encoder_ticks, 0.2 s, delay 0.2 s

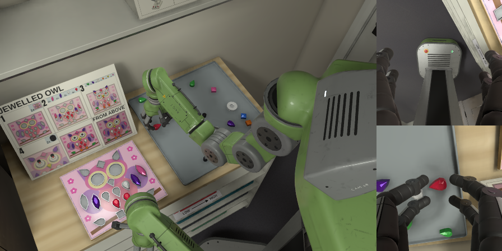R joints 38 13 15 83 124 143 59, 436 -469 52, 1 1 -100, 89 46 1, 29, tips 18 -22 147, 18 23 147, -18 23 147, -18 -23 147. L joints -32 -34 88 56 125 142 -114, 389 6 135, 0 0 -100, 0 -100 0, 126, tips 18 74 147, 18 -74 147, -18 -74 147, -18 74 147. Torso joints 741. Base. Camera 291 284 1224, 2 -54 -84, -99 -11 5
2477,2195,2217,2989,3463,3678,2718,29,18,-22,147,18,23,147,-18,23,147,-18,-23,147,1686,1661,3044,2691,3465,3665,755,126,18,74,147,18,-74,147,-18,-74,147,-18,74,147,741,0,0,2048

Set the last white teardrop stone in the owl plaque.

2556,2259,2171,2929,3517,3593,2765,29,18,-22,147,18,23,147,-18,23,147,-18,-23,147,1686,1660,3044,2690,3464,3665,754,126,18,74,147,18,-74,147,-18,-74,147,-18,74,147,741,0,0,2048
